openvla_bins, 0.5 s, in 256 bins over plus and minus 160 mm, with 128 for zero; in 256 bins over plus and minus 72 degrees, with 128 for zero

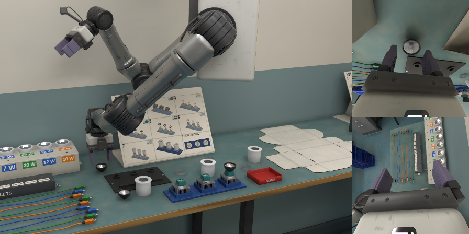R -387 -231 1498, -68 70 -23, -48 -18 86, 94. L -295 165 1699, -1 95 31, 92 -11 38, 58. Base. Camera 746, 1 -95 -31

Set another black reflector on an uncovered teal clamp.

128 128 128 128 128 128 255 127 131 131 128 128 128 158 128 128 128
